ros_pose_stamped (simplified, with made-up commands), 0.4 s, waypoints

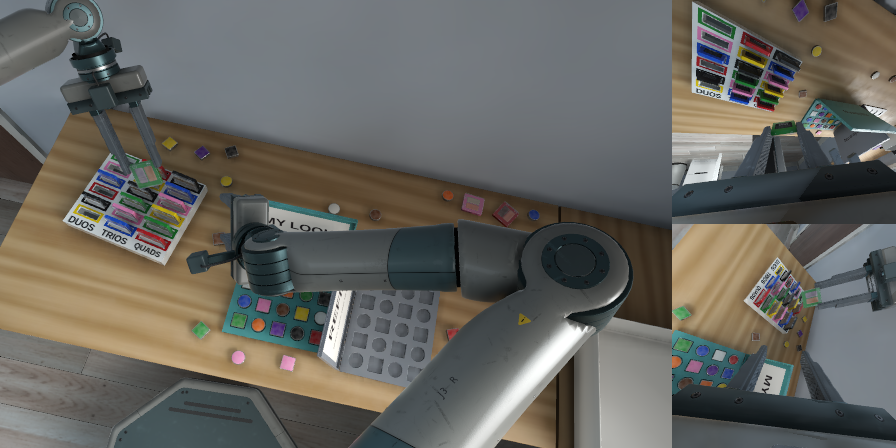R 537 -75 228, 48 45 -75, 81 11 58, 62. L 624 112 214, -50 -29 -82, 38 -92 9, 45. Camera 251 -254 978, 38 -2 -93, 14 -99 7
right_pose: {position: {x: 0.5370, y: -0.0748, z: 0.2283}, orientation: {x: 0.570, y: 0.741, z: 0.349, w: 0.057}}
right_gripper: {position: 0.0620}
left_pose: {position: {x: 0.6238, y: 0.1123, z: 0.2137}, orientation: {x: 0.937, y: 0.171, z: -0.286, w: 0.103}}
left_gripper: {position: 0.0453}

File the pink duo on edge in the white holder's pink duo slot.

right_pose: {position: {x: 0.5630, y: -0.2005, z: 0.2378}, orientation: {x: 0.706, y: 0.635, z: 0.313, w: 0.027}}
left_pose: {position: {x: 0.6611, y: 0.1589, z: 0.1945}, orientation: {x: 0.976, y: 0.078, z: -0.181, w: 0.088}}
left_gripper: {position: 0.0395}
